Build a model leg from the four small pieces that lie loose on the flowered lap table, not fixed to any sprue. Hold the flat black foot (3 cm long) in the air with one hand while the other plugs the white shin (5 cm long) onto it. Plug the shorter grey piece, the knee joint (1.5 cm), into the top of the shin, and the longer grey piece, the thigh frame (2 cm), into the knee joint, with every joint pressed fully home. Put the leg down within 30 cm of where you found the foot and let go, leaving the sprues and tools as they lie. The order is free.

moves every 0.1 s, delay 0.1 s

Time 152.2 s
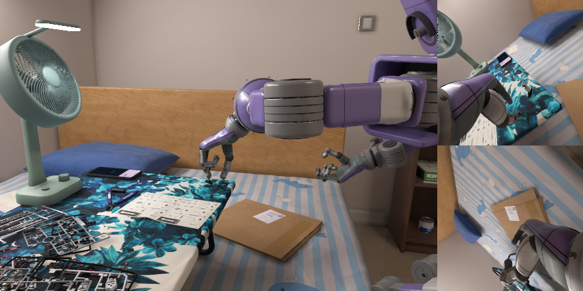C514 R582583520404475515478595521023t517521607i517573608m506543574r490540566e681541550 L499577471500600500596500472013t515473624i515434625m506457575r490460566e531522389

L500502500
L500501500
hold
hold
L500504500t500497500i500502500
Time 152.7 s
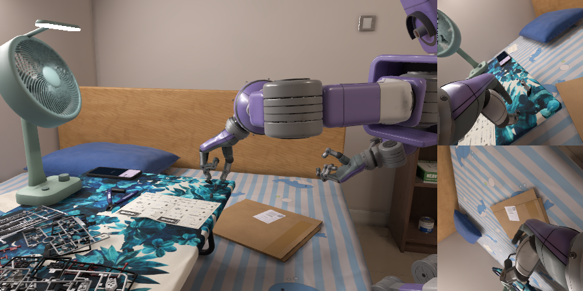C514 R582583520404475515478595521023t517521607i517573608m506543574r490540566e681541550 L499579471500600500596500472013t515473624i515434625m506457575r490460566e531522389

L500509501500499500500m500500499
L500510501t500493499i500506499m500500497r500500498
L500509500t500501500i499500500m499500500r500499500
L500507500t500497499i500503499m499500500r500500499
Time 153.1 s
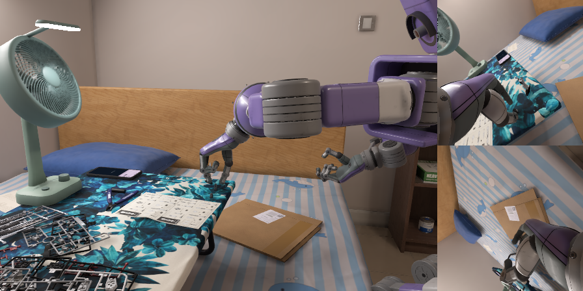C514 R582583520404475515478595521023t517521607i517573608m506543574r490540566e681541550 L499581472500600500596500473009t515470624i516436625m506457574r490460566e531522390

L500505500t500502501i500499501m500500502r500500501
L500503500t500498500i500502500m501500500
Lt500495499i500505499m500500497r500500498
Lt500501500i499500500m500499500r500500501
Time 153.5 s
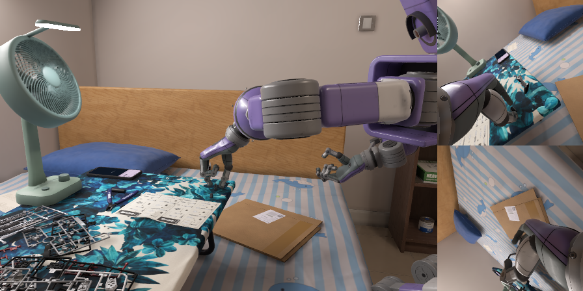C514 R582583520404475515478595521023t517521607i517573608m506543574r490540566e681541550 L499584472500600500596500473007t515469624i515437625m506457574r490460566e530522390

Li500498500m500500501r500500501
Lm500500502
hold
Lt500498500i500501500
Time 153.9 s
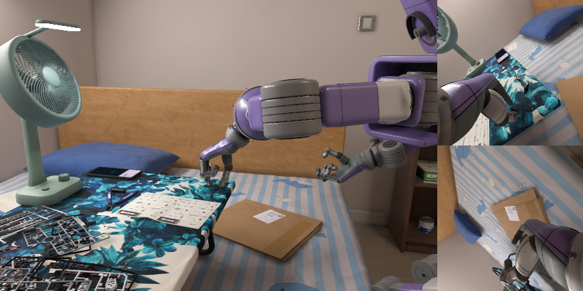C514 R582583520404475515478595521023t517521607i517573608m506543574r490540566e681541550 L499584472500600500596500473008t515470624i516437625m506457574r490460566e530522390

Lt500495500i500503500
hold
Lt500496500i500503500
Lt500496500i500503500
Li500503500
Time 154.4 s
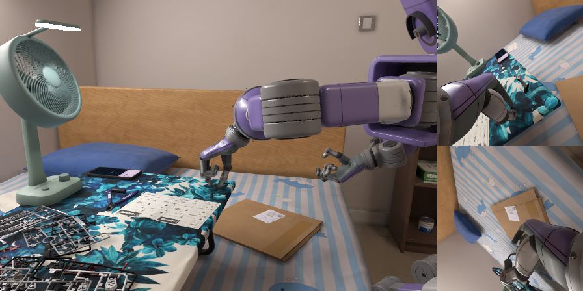C514 R582583520404475515478595521023t517521607i517573608m506543574r490540566e681541550 L499584472500600500596500473002t515465624i516440625m506457574r490460566e530522390

Lt500496500i501503500
Lt500496500i501504500
Lt500499500i500501500
Lt500496498i500504498m500500499r500500499
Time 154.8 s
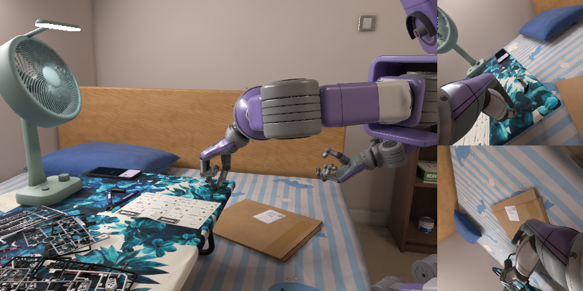C514 R582583520404475515478595521023t517521607i517573608m506543574r490540566e681541550 L499584472500600500596500473000t515462625i516442626m506457574r490460566e530522390

Lt501492497i501508497m500500497r500500497
Lt501491497i501508497
Lt501491497m500500497r500500497
Li501508497m500500497r500500497
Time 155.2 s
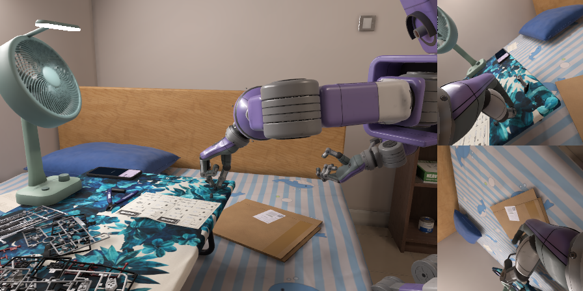C514 R582583520404475515478595521023t517521607i517573608m506543574r490540566e681541550 L499584472500600500596500473000t515461624i516443625m506456572r490460564e530522390

Lm500500497
Lm500500497r500500497
hold
Lt501489496i502510496m500500497r500499497
L500498500t502482493i503517493m500500497
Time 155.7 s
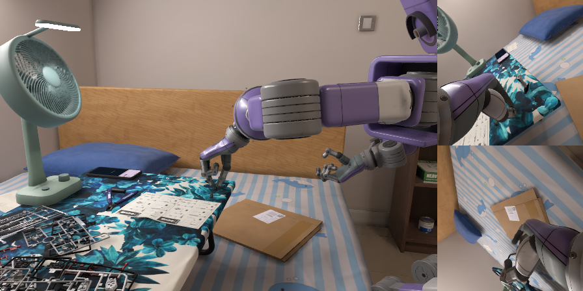C514 R582583520404475515478595521023t517521607i517573608m506543574r490540566e681541550 L499584472500600500596500473000t515461624i516443625m506456568r490460560e530522390

L500495500t503480492i504519492m500500497r500499498
L500492500m500500497r500499498
L500490500t503480491i501519491m500499498
L500490500t506483493i493517492m500499498r500499498
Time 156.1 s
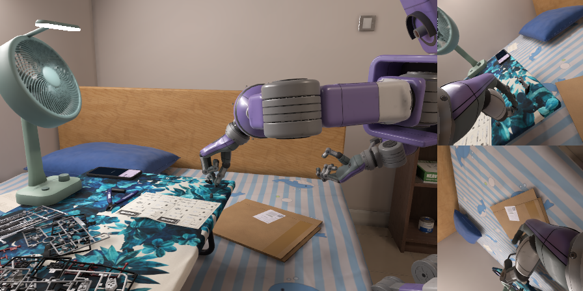C514 R582583520404475515478595521023t517521607i517573608m506543574r490540566e681541550 L499581472500600500596500473000t511454621i527450623m507456564r490458557e531522390

L500491500t507490496i493510495r500499499
L500493500t504496498
L500496501t505495498i499506497
Lt504511507i496490506m500502512r500503510
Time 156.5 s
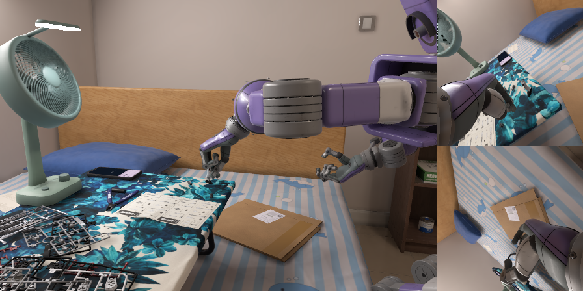C514 R582583520404475515478595521023t517521607i517573608m506543574r490540566e681541550 L499578472500600500596500473000t511446618i520457620m506455563r490457556e531522389

L500500500
Li498493504m500501510
Lt508501501i500501499
Lt508502501i500499500m500500498r500499498
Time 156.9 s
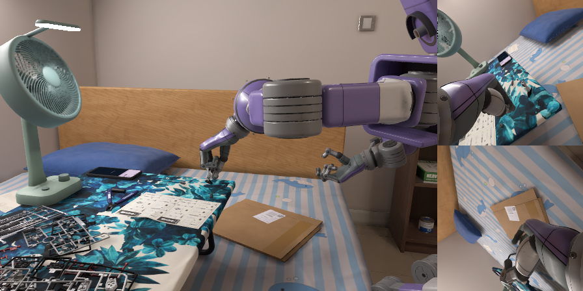C514 R582583520404475515478595521023t517521607i517573608m506543574r490540566e681541550 L499578472500600500596500473000t508450622i518454623m506457573r490460566e531522389

Lt507503501m500500497r500500497
Li500498501m500500497r500500497
Lt504503501i500496502m500500498r500500498
Lt502512503i499485504
Lt499530505i498465505m500500501r500500501
Lt502547505i499451503m500500502r500500502
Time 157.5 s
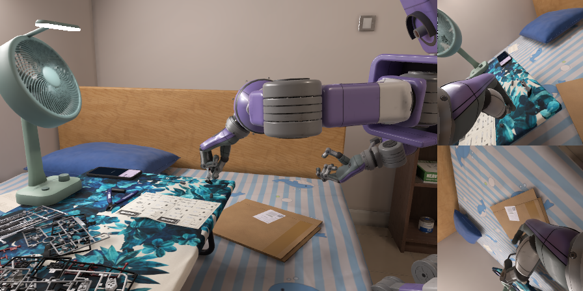C514 R582583520404475515478595521023t517521607i517573608m506543574r490540566e681541550 L499578472500600500596500473000t508450621i518454624m506456570r490460562e531522389

Lt504546501i500456498m500500504r500500504
Lt506538496i500472495
Lt505522496i500485496
Li499493498m500500501
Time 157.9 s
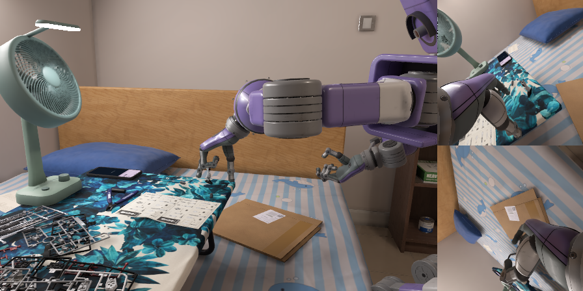C514 R582583520404475515478595521023t517521607i517573608m506543574r490540566e681541550 L499578472500600500596500473059t512502625i517401626m506456573r490460565e531522389

hold
Li499500500
L499498500500499500500t501490502i499504501
L496492500500496500500t501484502i499509502
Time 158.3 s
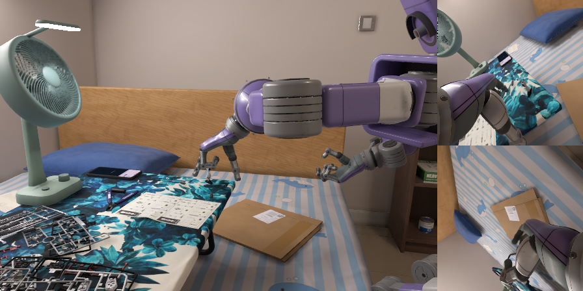C514 R582583520404475515478595521023t517521607i517573608m506543574r490540566e681541550 L499578472500600500596500473073t514513622i516394624m506456574r490460566e531522389

L492485500500492500500t501483499i499511502
L488480500501487500500t500487493i499513499
L484478501501483500500t500488486i500512494
L482483504500479500500t500490485i500511489
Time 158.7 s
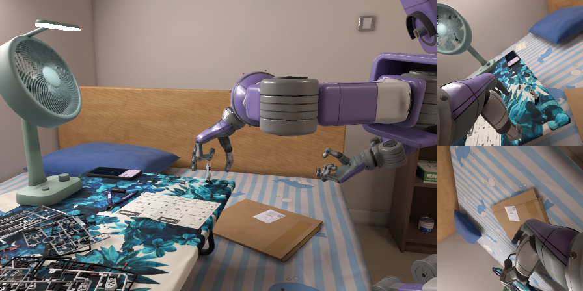C514 R582583520404475515478595521023t517521607i517573608m506543574r490540566e681541550 L496572472500600500599500484048t515494622i515406626m506456574r490460566e530521392

L481490506500477501500t501490489i501511484
L480494507500476501500t501488494i501510488
L481496507501476501500i501510493
L482501509501476500500t501488499i501510498
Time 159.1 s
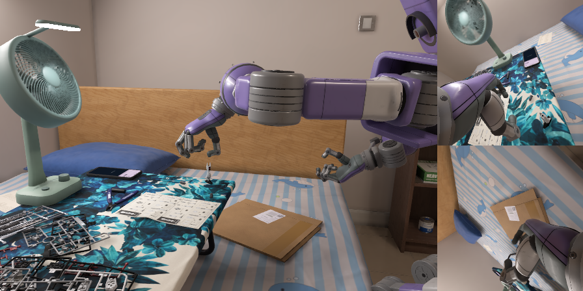C514 R582583520404475515478595521023t517521607i517573608m506543574r490540566e681541550 L487567474500600501598500521025t516479607i516423609m506456574r490460566e526519402

L483506510500476500500t501492500i501511500
L484510511500475501500t501495500i501505500
L485513512501476501500i501505500
L486516512501477501500t500506499i501503498m500500499r500500499
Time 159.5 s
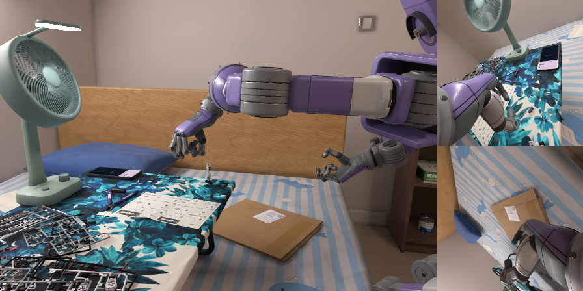C514 R582583520404475515478595521023t517521607i517573608m506543574r490540566e681541550 L480570478499600502584500555010t517470607i517434608m506456574r490460566e523517417

L489520511500480501500t499505500i500503500m499500500r500501500
L494523507500487500500t500499500i500501500r500500501e502502523
L498525504500494500500t500498500i500501500m500501500r500500499e501503515
L500520502m500500501r500499500
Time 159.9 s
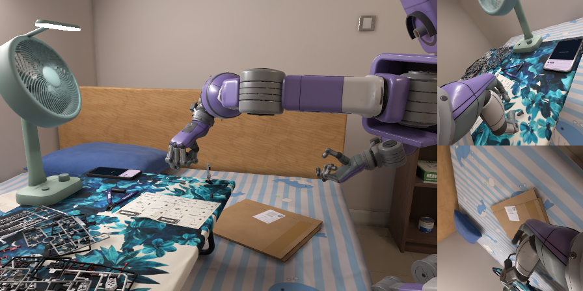C514 R582583521404475515478595521023t517521607i517573608m506543574r490540566e681541550 L476577482498600502568500573013t517474607i518436608m506456574r490460566e523519431

L501515501
L501508500t500497499i500503499m500500499r500500499
Lt500498500i499500500m500499500r500500501
Lt500498500i500502500m500500499r500501500
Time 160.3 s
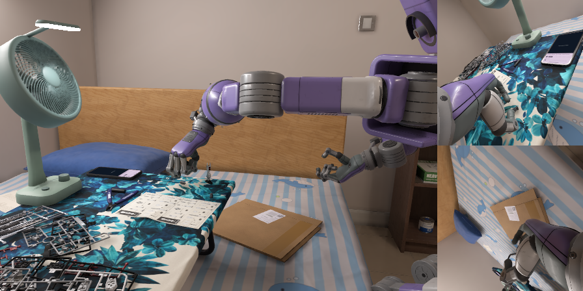C514 R582583520404475515478595521023t517521607i517573608m506543574r490540566e681541550 L476584482498600502567500574008t517470606i518438607m506457574r490459565e523521432

Li500499501m500500501r500500501
L500501500
L500505500i500499500
L500510500
L500512500
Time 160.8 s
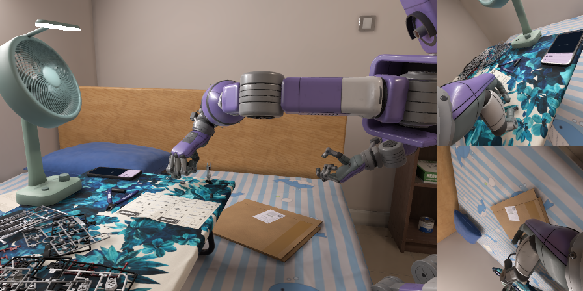C514 R582583520404475515478595521023t517521607i517573608m506543574r490540566e681541550 L476585482498600502567500574007t517469606i518437608m506457574r490460566e523521432

L500511500
L500508500e501498501
L500505500e501496501
L499503501e501498501
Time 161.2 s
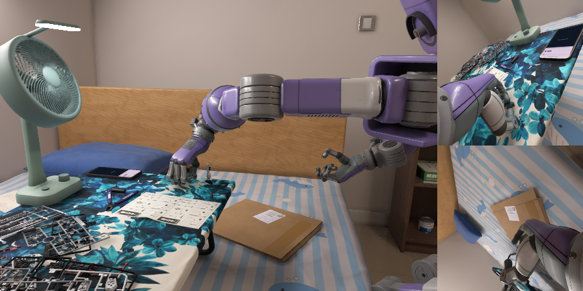C514 R582583520404475515478595521023t517521607i517573608m506543574r490540566e681541550 L476589482498600502567500574008t517469606i518437608m506457574r490460566e524522433

Le500500502
L500501500
hold
hold
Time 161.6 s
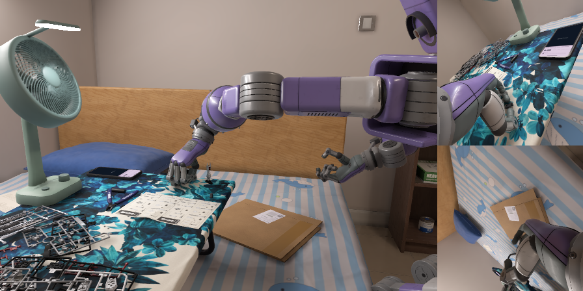C514 R582583520404475515478595521023t517521607i517573608m506543574r490540566e681541550 L476590483498600502567500574007t517469606i518437607m506457574r490460566e524521434

hold
Lt500495500i500504500
hold
Li500504500
Li500504500
Li500504500
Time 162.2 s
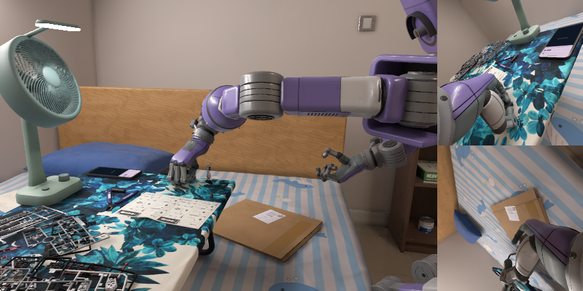C514 R582583520404475515478595521023t517521607i517573608m506543574r490540566e681541550 L476590483498600502567500574002t517465606i518440607m506457574r490460566e524521434

Lt500499500i500504500
Lt500498500i500505500
L500501500t500501500i500501500
Lt501499498i501502498m500500498r500500498
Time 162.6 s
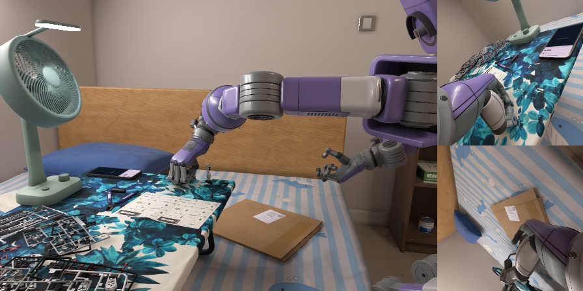C514 R582583520404475515478595521023t517521607i517573608m506543574r490540566e681541550 L476590483498600502567500574000t517464606i518443608m506457574r490460566e524521434

Lt501498498m500500497r500500497
Lt501496498i501503499m500500497
Lm500500497r500500497
Lm500500497r500500497
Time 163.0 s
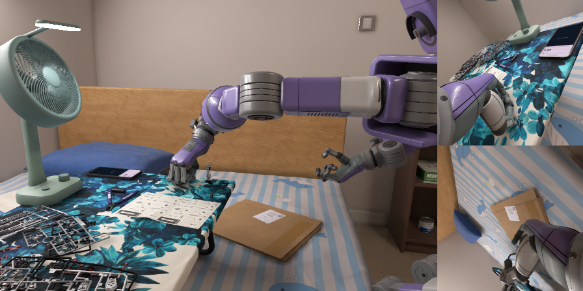C514 R582583520404475515478595521023t517521607i517573608m506543574r490540566e681541550 L476590483498600502567500574000t518464605i519444606m506457572r490460564e524521434

Lm500500497
Li500503499m500500497r500500497
L500499500m500500497
L500497500m500500497r500499498
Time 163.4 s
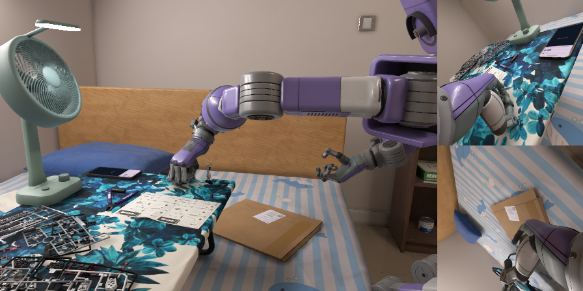C514 R582583520404475515478595521023t517521607i517573608m506543574r490540566e681541550 L476590483498600502567500574000t518464606i519444607m506457568r490460560e524521434

L500495500
L500493500t500496499m500499498r500499498
L500492500
L500490500
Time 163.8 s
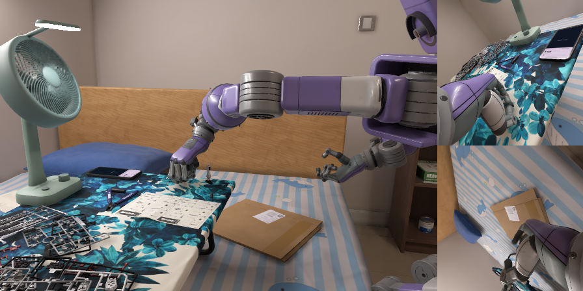C514 R582583520404475515478595521023t517521607i517573608m506543574r490540566e681541550 L476588483498600502567500574000t518464606i519445607m506457565r490459558e524520434

L500489500
L500489500
L500490500
L500492500
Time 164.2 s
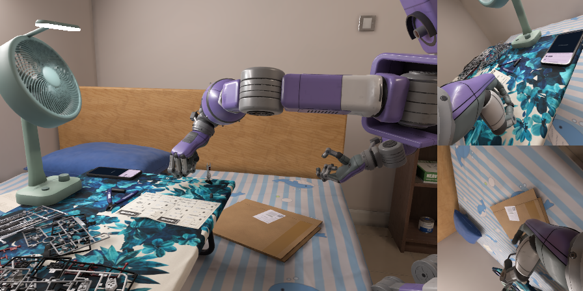C514 R582583520404475515478595521023t517521607i517573608m506543574r490540566e681541550 L476584483498600502567500574000t517463606i519445607m506456564r490458557e524519433

L500495500
hold
L500499500
hold
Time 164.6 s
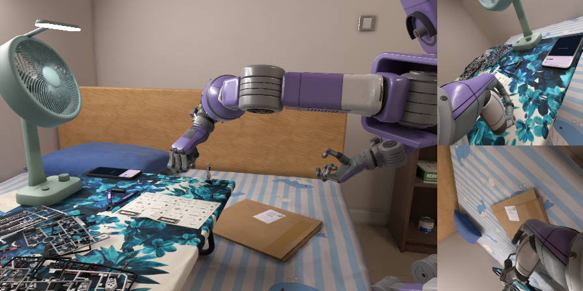C514 R582583520404475515478595521023t517521607i517573608m506543574r490540566e681541550 L476581483498600502567500574000t517463606i519445607m506456564r490458557e524518432

hold
L500499500
L498491499
L497483498500501501500
L499478497497507502500
L501478496494515503500
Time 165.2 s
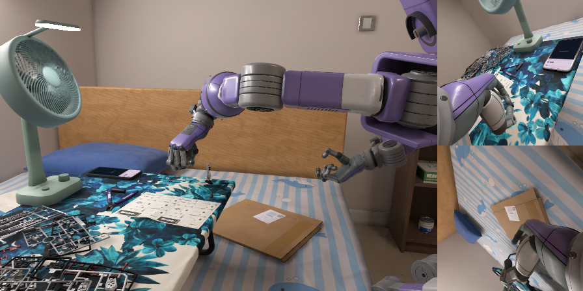C514 R582583520404475515478595521023t517521607i517573608m506543574r490540566e681541550 L475578482497600502568500574000t517463606i519445607m506456564r490458557e524516432

L504480495491522505500
L506483494488527506500
L507485494487529506500
L509487495486530506500
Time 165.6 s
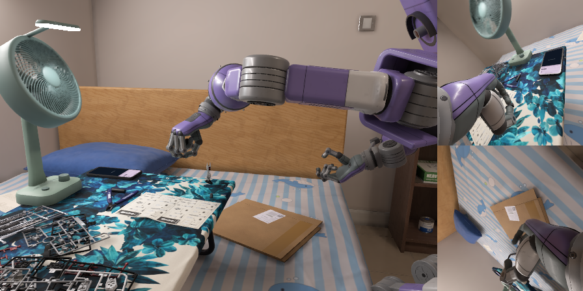C514 R582583520404475515478595521023t517521607i517573608m506543574r490540566e681541550 L476570480491599493583511554000t517463606i519445607m506456564r490458557e523512424

L512491495485529507500e502503475
L514496496484528506500
L515500497484528505500
L516501497483528505500
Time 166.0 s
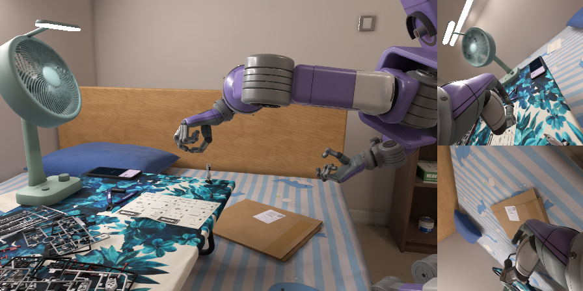C514 R582583520404475515478595521023t517521607i517573608m506543574r490540566e681541550 L481565477473594477596528503000t517463606i519445607m506456564r490458557e524513414

L517502496483528506500
L517503496483528507500
L515504496483527508500
L512506497483527509500
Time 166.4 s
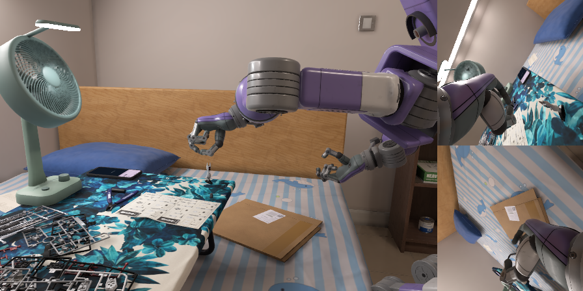C514 R582583520404475515478595521023t517521607i517573608m506543574r490540566e681541550 L487565475454584470585531457000t517463606i519445607m506456564r490458557e525515405

L510507497484527510500
L511507497484527511500
L511507496485527512500
L510508496486527514500
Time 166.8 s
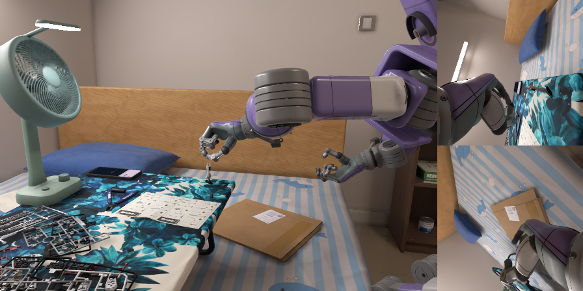C514 R582583520404475515478595521023t517521607i517573608m506543574r490540566e681541550 L491567474431568474556527421000t517463606i519445607m506456564r490458557e528519395

L510511495487525517500
L511513495489524519500
L511514495490524521500e517511473
L509514495492522521500t501496498r500499500e515506478
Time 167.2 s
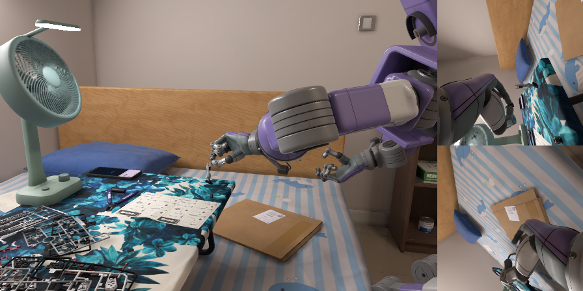C514 R582583520404475515478595521023t517521607i517573608m506543574r490540566e681541550 L495570473411545493516517403000t517463606i519445607m506456564r490458557e535527382

L509516495492521521500e513505483
L508517496493518517500e508502490
L505522497496512511500
L502524499498505505500
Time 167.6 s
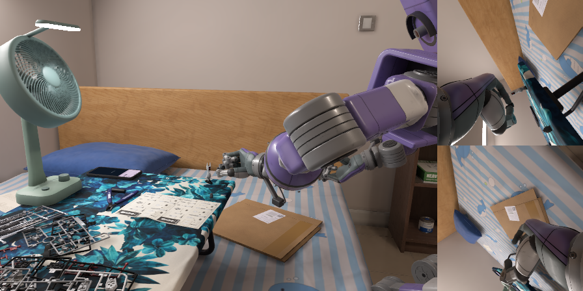C514 R582583520404475515478595521023t517521607i517573608m506543574r490540566e681541550 L499576472403518518483505402000t517463606i519445607m506456564r490457557e540529375

L501519501
L500513501
L500506501500501500500
hold
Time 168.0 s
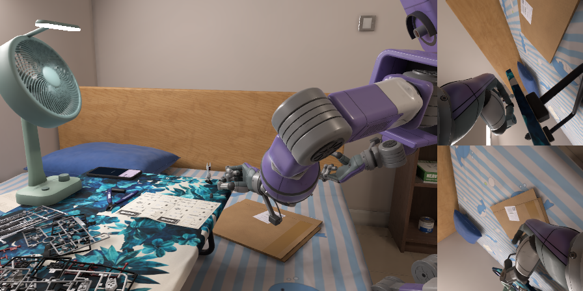C514 R582583520404475515478595521023t517521607i517573608m506543574r490540566e681541550 L500584472403514522478502402000t517463606i519445607m506456564r490457557e536528381

hold
hold
L500503500
L500505500
L500506500
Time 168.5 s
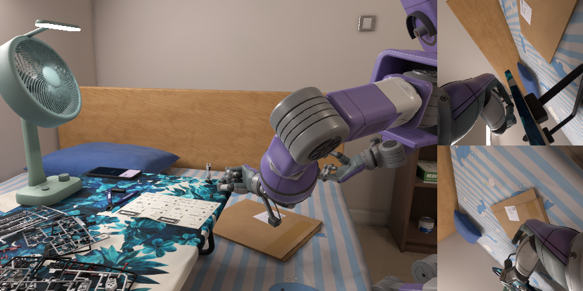C514 R582583520404475515478595521023t517521607i517573608m506543574r490540566e681541550 L500585472404514523477502403000t517463606i519445607m506456564r490457557e535527382

L500504500500499500500
L500502500
hold
hold
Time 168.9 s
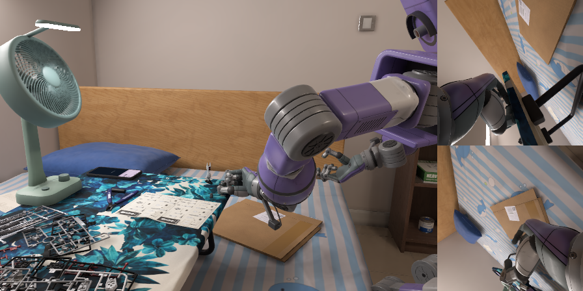C514 R582583520404475515478595521023t517521607i517573608m506543574r490540566e681541550 L500587472403514522478502402000t517463606i519444607m506456564r490457557e534527384

Lt501497498i500502499
Lt500499500i500501500
Lt500501500i500499500
Lt500502500i500499500
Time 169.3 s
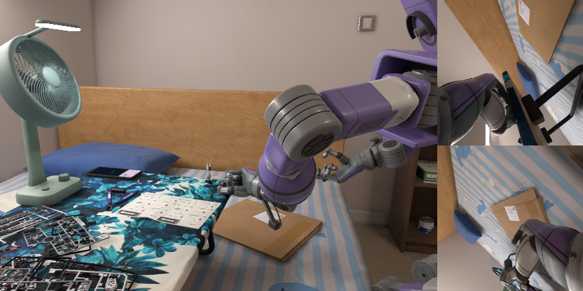C514 R582583520404475515478595521023t517521607i517573608m506543574r490540566e681541550 L500587472403514522478502402000t518464606i519444608m506456564r490457557e534527384

Lt500502500i500498500
Lt500503500i500497499
Lt500505500i499494500m500500502r500501501
Lt500504500m500501505r500502505
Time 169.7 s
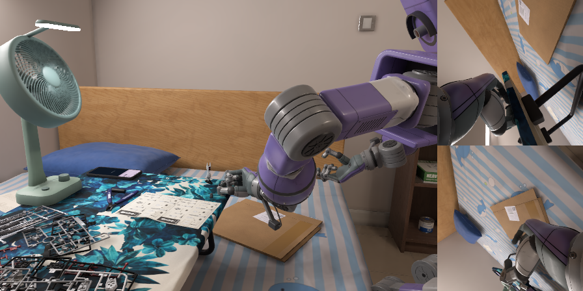C514 R582583520404475515478595521023t517521607i517573608m506543574r490540566e681541550 L500587472403514522478502402002t517466606i519442608m506456564r490457557e534527384

Lm500501507r500502506
Lm500500506r500501506
Li500499500m500500505r500500504
Lm500500502r500500503
